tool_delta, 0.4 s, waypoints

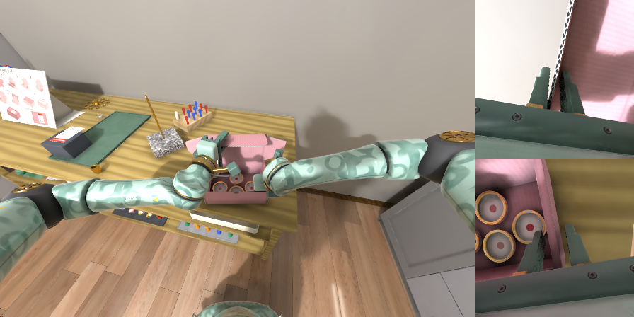R 103 488 331, -1 88 47, 100 0 2, 30. L -42 317 397, 33 4 94, 0 100 -4, 16. Base. Head 0 46. Camera 548, 0 72 69, 100 0 0

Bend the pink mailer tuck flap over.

R501502462500500501510 L505474453467500487508 B500500500 E500500
